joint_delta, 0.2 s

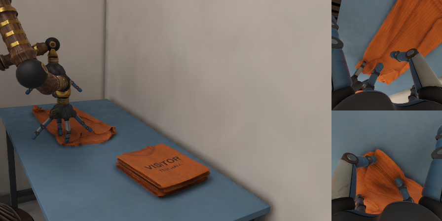R joints 82 40 -133 106 29 -78 -28, 410 -203 827, 0 0 -100, 17 99 0, 85, tips 0 -52 179, 146 0 157, 0 52 179, -143 0 160. L joints -88 -1 70 112 9 -111 -84, 492 75 976, -3 -13 -99, 25 96 -13, 35, tips 0 27 179, 146 0 158, 0 -28 179, -146 0 157. Torso joints 614. Base. Camera -290 -1683 1489, 66 69 -30, 74 -67 7

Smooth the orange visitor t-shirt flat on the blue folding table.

R500500499497500502499501t500500500i500500500m500501500r497500497 L500500500500500500500501i500500501m500500500r501500501 B500500500
